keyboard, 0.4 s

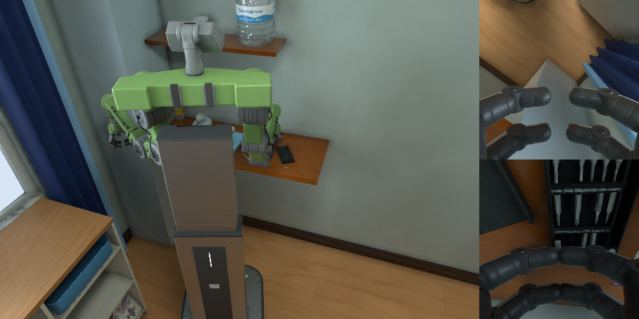R 137 1149 1669, 5 94 34, -99 0 15, 0, tips 18 -7 130, 18 7 130, -18 6 129, -18 -5 129. L -647 1023 1483, 0 100 1, -95 0 -31, 14, tips 18 15 131, 18 -14 130, -18 -14 130, -18 15 130. Base. Camera 2093, -3 61 79, 100 4 0

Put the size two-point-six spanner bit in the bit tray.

R> a1 f5 s1
